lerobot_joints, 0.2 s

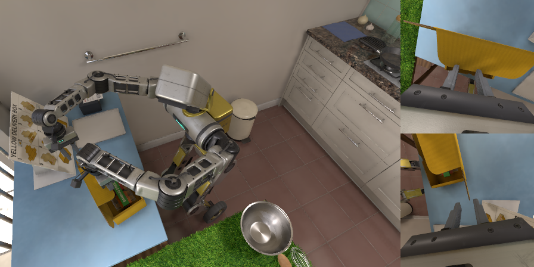R joints 105 34 -92 68 109 -95 -53, 537 -184 218, -2 19 -98, 100 0 -2, 29. L joints 110 13 -95 77 109 -94 64, 472 23 218, 0 0 -100, 1 -100 0, 38. Torso joints 349. Base. Camera 438 531 1057, -38 -46 -80, -80 61 3
{"right_j1.pos": 104.7, "right_j2.pos": 33.7, "right_j3.pos": -91.8, "right_j4.pos": 68.4, "right_j5.pos": 108.9, "right_j6.pos": -95.1, "right_j7.pos": -53.4, "right_grip.pos": 27, "left_j1.pos": 110.0, "left_j2.pos": 13.4, "left_j3.pos": -95.4, "left_j4.pos": 77.3, "left_j5.pos": 108.9, "left_j6.pos": -93.5, "left_j7.pos": 63.9, "left_grip.pos": 35, "t1.pos": 348.9, "forward.pos": 0.0, "left.pos": 0.0, "turn_left.pos": 0.0}

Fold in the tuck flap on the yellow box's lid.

{"right_j1.pos": 104.7, "right_j2.pos": 33.7, "right_j3.pos": -91.8, "right_j4.pos": 68.4, "right_j5.pos": 108.9, "right_j6.pos": -95.0, "right_j7.pos": -53.4, "right_grip.pos": 26, "left_j1.pos": 108.8, "left_j2.pos": 14.8, "left_j3.pos": -95.9, "left_j4.pos": 79.3, "left_j5.pos": 107.7, "left_j6.pos": -92.4, "left_j7.pos": 64.4, "left_grip.pos": 35, "t1.pos": 349.0, "forward.pos": 0.0, "left.pos": 0.0, "turn_left.pos": 0.0}
